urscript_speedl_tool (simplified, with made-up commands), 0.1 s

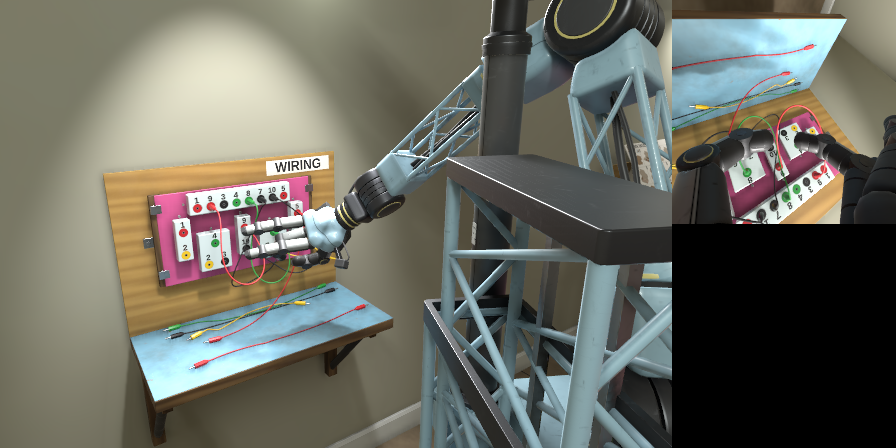R -118 381 977, -74 62 26, -63 -50 -59, 24, tips 0 -25 158, 30 124 157, 0 23 160, -30 124 157. Base. Camera 1342, 0 29 96, 100 1 0

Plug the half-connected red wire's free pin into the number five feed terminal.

speedl(in_tool([0.040, 0.079, 0.069, 0.20, -0.11, -0.43]), a=5)
rq_move(214)
set_thumb([0.000, 0.000, 0.000])
set_index([0.000, 0.000, 0.000])
set_middle([0.000, 0.000, 0.000])
set_ring([0.000, 0.000, 0.000])
set_base([0.000, 0.000, 0.00])
